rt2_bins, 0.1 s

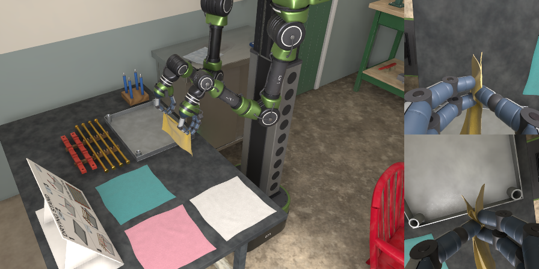R 455 -110 986, 0 0 -100, -98 21 0, 0, tips 0 2 142, 12 15 143, -12 12 145. L 449 87 988, 0 0 -100, 100 -2 0, 0, tips 0 12 142, 12 -5 143, -12 1 145. Base. Camera 1119 1140 1918, -46 -65 -61, -82 57 0

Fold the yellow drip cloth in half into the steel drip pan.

0 128 128 128 128 128 128 255 128 128 128 128 128 128 128 128 128 128 128 128 128 128 128 255 128 128 128 128 128 128 128 128 128 128 107 128
